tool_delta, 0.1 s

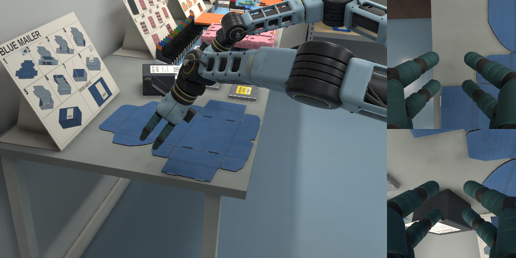R 35 506 1300, -44 86 26, -50 0 -87, 25, tips 19 -21 131, 19 21 131, -19 21 131, -19 -20 131. L -76 504 903, -48 86 14, 28 0 96, 26, tips 19 21 131, 19 -21 131, -19 -21 131, -19 21 131. Base. Camera 592, 2 47 88, 100 -4 0

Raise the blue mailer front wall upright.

R496496505500497501501t500500500i500500500m500500500r500499500 L503505505500503501499t500500500i500500500m500500500r500500500 B500500500
